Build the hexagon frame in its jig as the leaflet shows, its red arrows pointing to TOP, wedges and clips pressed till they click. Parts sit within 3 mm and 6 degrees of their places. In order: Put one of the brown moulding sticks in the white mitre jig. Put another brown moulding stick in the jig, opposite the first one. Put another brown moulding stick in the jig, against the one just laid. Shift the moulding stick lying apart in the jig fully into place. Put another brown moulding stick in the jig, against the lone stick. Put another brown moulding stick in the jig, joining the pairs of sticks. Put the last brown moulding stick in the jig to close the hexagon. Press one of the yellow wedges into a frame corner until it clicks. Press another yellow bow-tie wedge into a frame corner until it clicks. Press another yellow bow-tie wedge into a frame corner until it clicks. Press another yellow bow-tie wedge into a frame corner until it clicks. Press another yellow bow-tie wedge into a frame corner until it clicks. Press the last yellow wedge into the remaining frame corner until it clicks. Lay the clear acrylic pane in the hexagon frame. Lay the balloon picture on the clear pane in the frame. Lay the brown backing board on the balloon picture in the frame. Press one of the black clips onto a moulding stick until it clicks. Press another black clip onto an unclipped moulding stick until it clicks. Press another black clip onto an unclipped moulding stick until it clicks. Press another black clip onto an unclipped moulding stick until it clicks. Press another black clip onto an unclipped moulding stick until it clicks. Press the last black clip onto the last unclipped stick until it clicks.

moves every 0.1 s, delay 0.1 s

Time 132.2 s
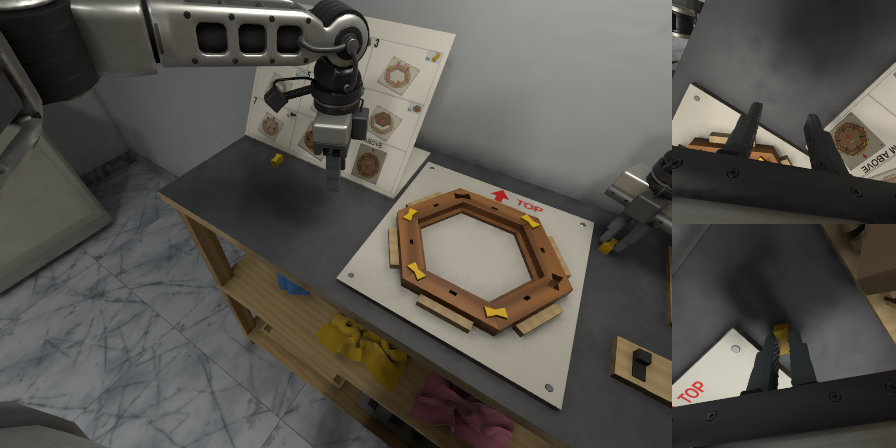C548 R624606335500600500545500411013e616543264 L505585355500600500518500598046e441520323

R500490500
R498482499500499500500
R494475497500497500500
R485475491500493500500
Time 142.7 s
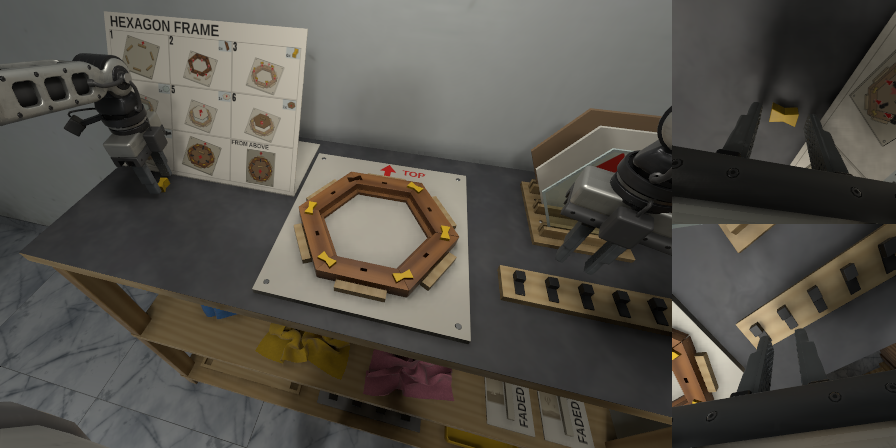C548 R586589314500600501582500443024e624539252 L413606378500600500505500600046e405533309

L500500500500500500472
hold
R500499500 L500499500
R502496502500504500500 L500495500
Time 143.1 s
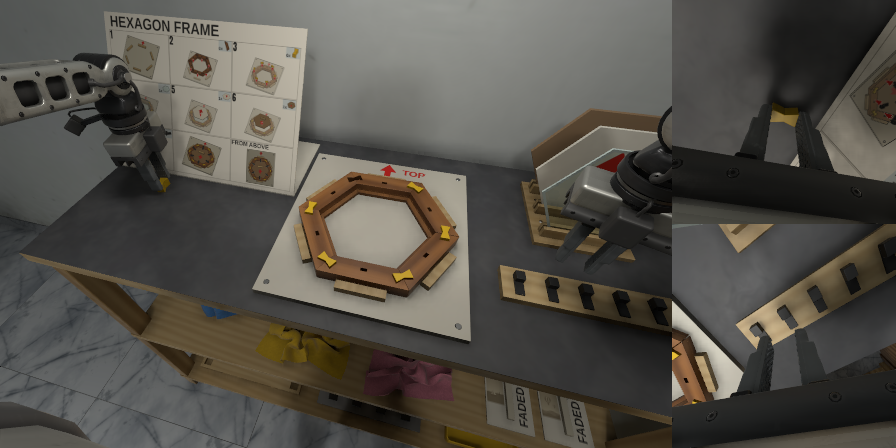C548 R586589314500600501582500443024e624539252 L413606378500600500505500600027e406533309

R504491504500508500500 L501490500
R508483507500512500500 L503481500500502500500
R511475511500516500500 L507473500500504500500
R513470513500518500500 L519467500500509500500
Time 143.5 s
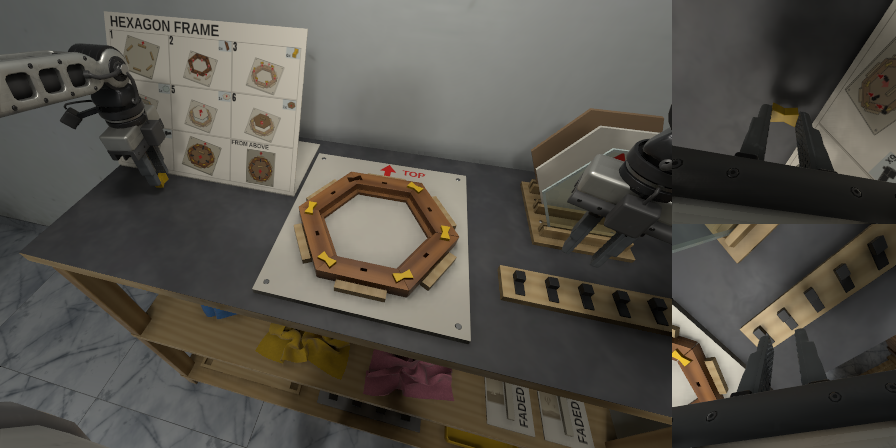C548 R588585315500600500575500434024e624537252 L414602378500600500506500600027e405531309

R514468513500518500500 L530465499500514500500
R515468513500517500500 L541470499500516500500
R514468513500517500500 L548478499499517500500e514487509
R513470514500518500500 L551488499499517500500
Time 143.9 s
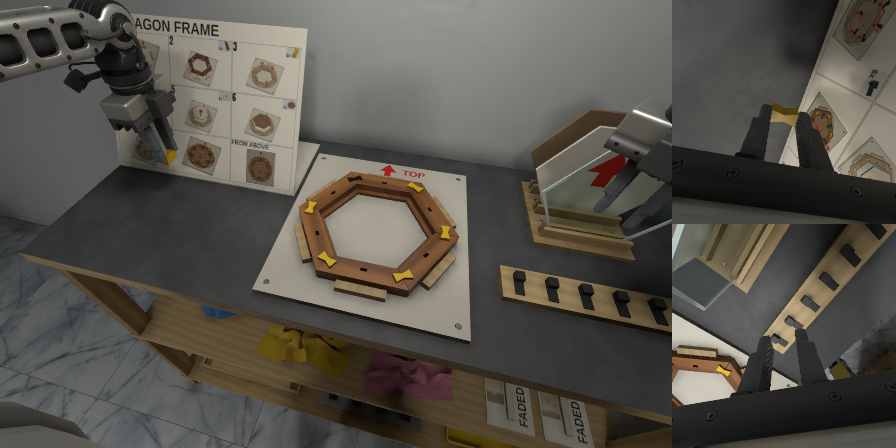C548 R595571321500600500555500416024e622532256 L426587378500600500524499597027e405525309

R514473514500518500500 L552494499500517500500
R514480513500518500500e495473506 L551499498500517500500
R515488513500518500500e496475505 L551500498500517500500
R515494514500518500500 L551500499500517500500
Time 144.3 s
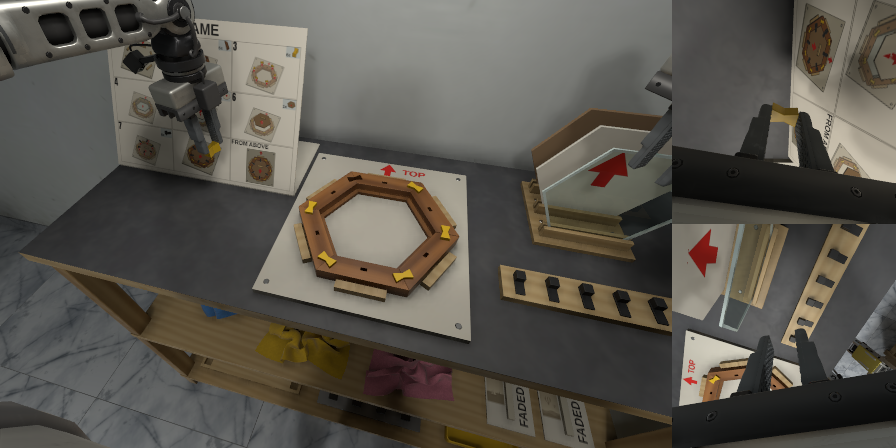C548 R601560327500600500530500404024e620524260 L449584377499600500549500587027e414522314

R514500514500517500500 L552501499500517499500
R514501514501517499500 L551500499500516499500
R514502513501518499500 L550500499500516500500
R514503512500518500500 L551500499500517500500
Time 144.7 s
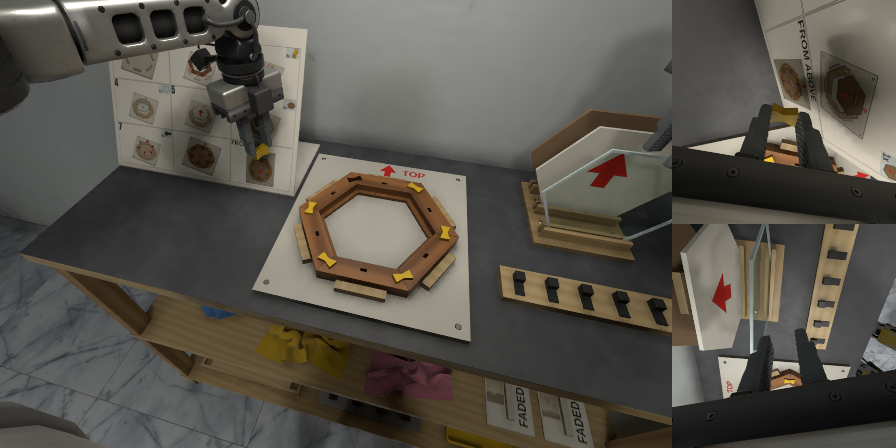C548 R606558332500600500506500400024e617521264 L469584376500600500567500574027e427522320

R513504512500517500500 L551502499500517500500
R509503509500513500500 L551507499500517500500
R505501505500509500500 L550514499501517500500
R502500502500505500500 L547521499501517499500
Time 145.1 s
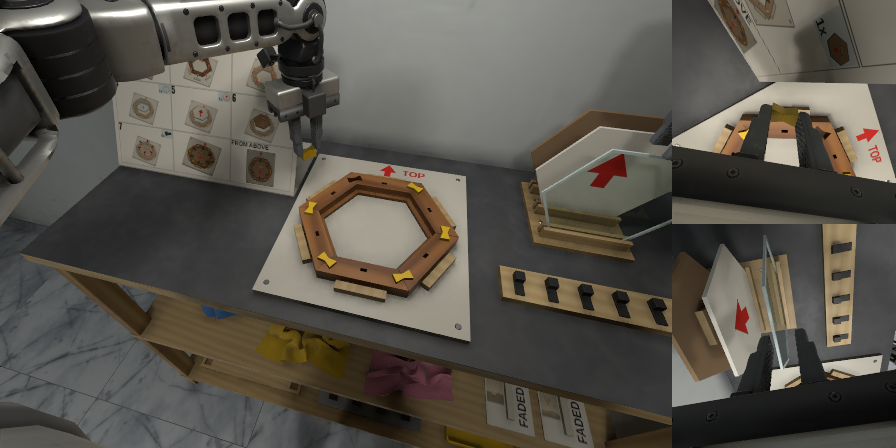C548 R613560338500600500478500402024e614521268 L494585375499600499586501551027e445524323

R501500501 L542524499500516499500
L531520499500513500500
L519513500501509500500
L508506500501505500500
